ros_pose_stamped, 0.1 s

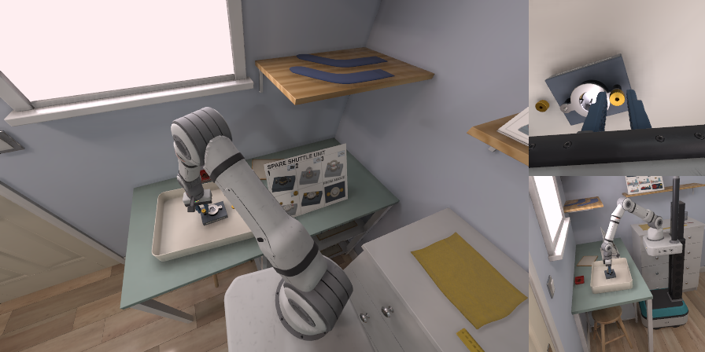R 524 296 71, 0 1 -100, 6 100 1, 25. Base. Head -14 48. Camera 0 131 828, 65 -16 -74, -24 -97 0
pose: {position: {x: 0.5237, y: 0.2965, z: 0.0713}, orientation: {x: 0.032, y: 0.999, z: 0.003, w: 0.000}}
gripper: {position: 0.0249}
base: {forward: 0.0000, left: 0.0000, turn_left: 0.000}
head: {pan: -0.242, tilt: 0.837}

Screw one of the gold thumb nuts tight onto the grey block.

pose: {position: {x: 0.5236, y: 0.2964, z: 0.0711}, orientation: {x: 0.019, y: 1.000, z: 0.003, w: 0.000}}
base: {forward: 0.0001, left: 0.0000, turn_left: 0.000}
head: {pan: -0.241, tilt: 0.836}
